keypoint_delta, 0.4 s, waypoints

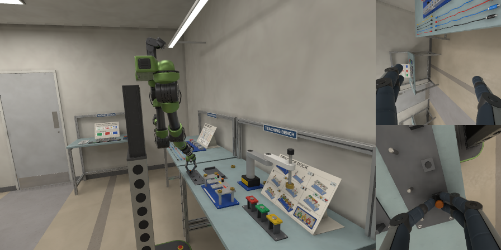R -13 666 1616, -6 100 -1, -99 -6 -9, 8, tips 0 -14 145, 12 11 147, -12 11 147. L -318 389 1899, -18 58 79, 13 82 -56, 126, tips 0 75 145, 12 -74 147, -12 -74 147. Base. Camera 1522, -1 16 99, 100 6 0

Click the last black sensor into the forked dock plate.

R500488500492499499508501501t500509496i500491497m500491497 L500500500 B500500500
